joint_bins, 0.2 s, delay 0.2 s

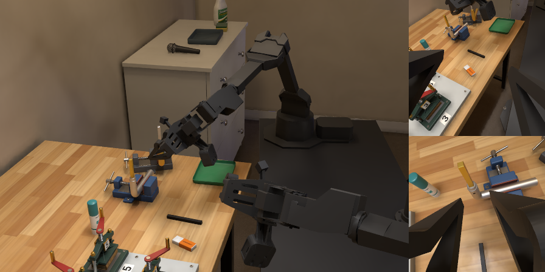R joints 60 33 69 -48 68 -93, 457 -57 175, 72 -13 -68, -19 -98 0, 28. L joints 31 -55 150 58 36 89, 219 256 276, 41 -83 -39, -89 -26 -38, 66. Camera 202 1048 792, 10 -89 -45, -100 -10 -3

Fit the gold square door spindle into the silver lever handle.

129 125 133 128 128 129 108 128 128 128 128 128 128 255
